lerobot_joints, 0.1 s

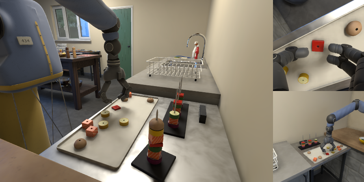R joints 106 25 -111 117 -71 5 126, 649 -47 48, 1 0 -100, 59 81 1, 42, tips 0 -33 159, 15 31 160, -15 31 160. Torso joints 658. Camera 917 -664 340, -24 91 -34, 97 25 1
{"j1.pos": 106.0, "j2.pos": 25.4, "j3.pos": -111.5, "j4.pos": 117.1, "j5.pos": -71.1, "j6.pos": 5.3, "j7.pos": 125.8, "grip.pos": 28, "thumb_x.pos": 0.0, "thumb_y.pos": -33.4, "thumb_z.pos": 158.6, "index_x.pos": 15.2, "index_y.pos": 31.1, "index_z.pos": 160.0, "middle_x.pos": -15.2, "middle_y.pos": 31.1, "middle_z.pos": 160.3, "t1.pos": 658.0}

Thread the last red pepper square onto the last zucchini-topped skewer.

{"j1.pos": 105.3, "j2.pos": 25.4, "j3.pos": -111.6, "j4.pos": 116.8, "j5.pos": -70.9, "j6.pos": 4.7, "j7.pos": 126.6, "grip.pos": 28, "thumb_x.pos": 0.0, "thumb_y.pos": -33.3, "thumb_z.pos": 158.7, "index_x.pos": 15.2, "index_y.pos": 30.9, "index_z.pos": 159.9, "middle_x.pos": -15.2, "middle_y.pos": 31.0, "middle_z.pos": 160.1, "t1.pos": 657.9}
